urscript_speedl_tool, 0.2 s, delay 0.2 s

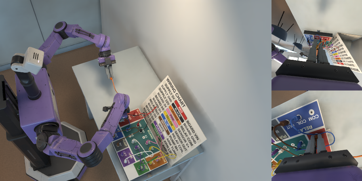R 2 1385 674, 1 100 0, -29 0 96, 10. L -71 1260 887, 23 71 -67, 95 0 32, 10. Base. Camera 1454, 5 84 53, 100 -6 0

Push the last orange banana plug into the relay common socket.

speedl(in_tool([0.000, 0.000, 0.004, 0.00, 0.00, 0.00]), a=5) # right
rq_move(255) # right
speedl(in_tool([0.000, 0.000, 0.000, 0.00, 0.00, 0.00]), a=5) # left
rq_move(254) # left
set_base([0.000, 0.000, 0.00])
